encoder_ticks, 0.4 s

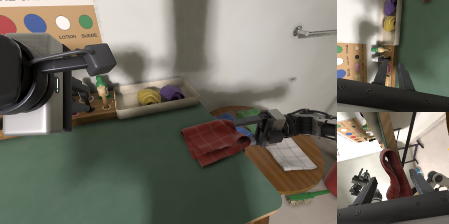R joints 66 70 -93 76 -4 75 -26, 437 -278 787, 10 99 -14, -2 -14 -99, 76. L joints 114 41 -84 139 69 -92 1, 396 96 978, 76 -9 -64, -64 8 -77, 24. Torso joints 247. Base. Head -10 37. Camera 126 -15 1134, 79 -14 -60, -17 -99 0
2794,2841,989,2913,2006,2902,1751,76,3349,2512,1095,3627,2831,998,2060,24,247,0,0,2048,1935,2470

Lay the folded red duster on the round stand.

2793,2839,990,2921,2006,2891,1753,76,3348,2512,1095,3627,2831,998,2060,24,247,0,0,2048,1935,2469
